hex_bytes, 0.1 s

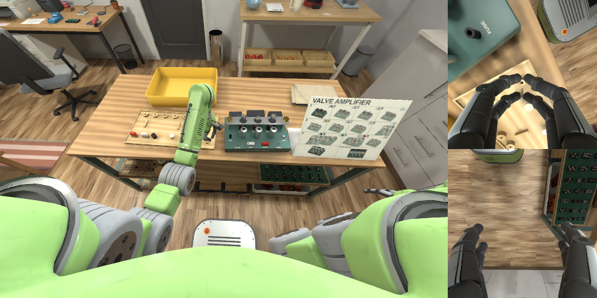R 599 609 92, 0 100 0, 1 0 100, 126, tips 18 -74 147, 18 74 147, -18 74 147, -18 -74 147. L -81 616 447, 0 100 0, -57 0 -82, 3, tips 18 9 147, 18 -10 146, -18 -11 147, -18 10 147. Base. Camera 1477, 0 86 52, 100 0 0

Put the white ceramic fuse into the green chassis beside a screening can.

800800800800800800000800800800800800800800800800800800800800800800800800800F93800800800800800800800800800800800800800800800
